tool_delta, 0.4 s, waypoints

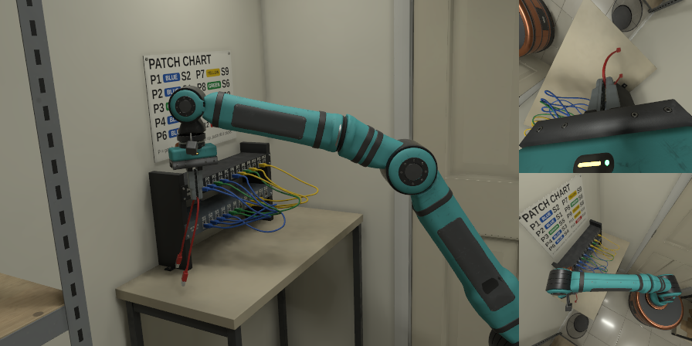R -178 342 1260, 0 100 0, -94 0 -35, 5. Camera 599, -1 23 97, 100 6 0

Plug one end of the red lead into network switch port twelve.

R477474486500500411502
